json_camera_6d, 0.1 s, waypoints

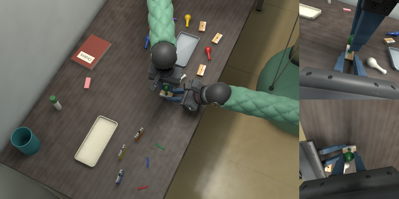R 62 -46 1345, 8 46 88, -96 -20 19, 27. L 86 -15 1383, -73 0 68, 37 -83 41, 24. Camera 2022, -8 -46 -88
{"right": {"position": [0.062, -0.046, 1.345], "rotation": [-0.264, 0.864, -0.429, -0.962, -0.201, 0.187], "gripper": 0.027}, "left": {"position": [0.086, -0.015, 1.383], "rotation": [-0.568, -0.550, -0.612, 0.372, -0.835, 0.405], "gripper": 0.024}}

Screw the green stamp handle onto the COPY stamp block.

{"right": {"position": [0.062, -0.046, 1.345], "rotation": [-0.781, 0.579, -0.234, -0.620, -0.673, 0.404], "gripper": 0.025}, "left": {"position": [0.086, -0.015, 1.383], "rotation": [-0.567, -0.549, -0.614, 0.369, -0.836, 0.406], "gripper": 0.001}}
